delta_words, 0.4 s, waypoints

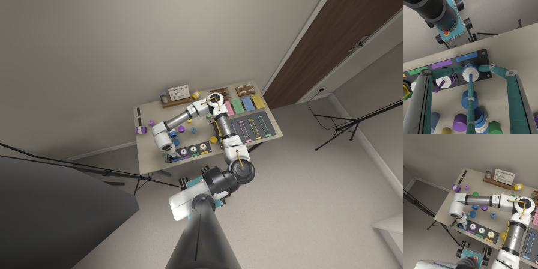R -208 981 222, 0 100 0, -86 0 51, 46, tips 0 -29 199, 25 15 200, -25 15 200. Camera 1016, 0 93 36, 100 0 0

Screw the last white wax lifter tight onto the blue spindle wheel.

R near 1 ccw 10t500501500i500500500m500500500
